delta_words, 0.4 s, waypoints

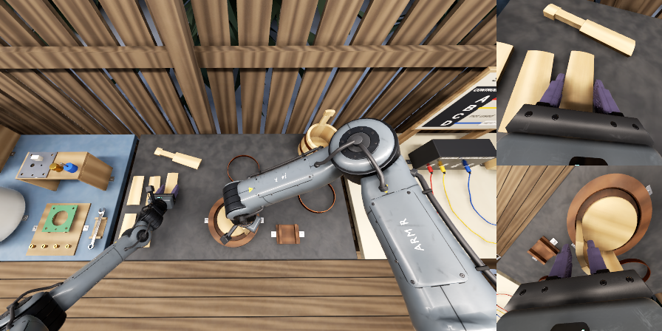R -3 758 99, 6 100 -4, -86 8 50, 32. L -368 885 276, -1 62 78, 100 0 0, 55. Base. Head 0 66. Camera 1705, 0 91 41, 100 0 0

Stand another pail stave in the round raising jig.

R up 17 tipaway 0 L right 1 up 9 tipaway 0 close 10 B500500500
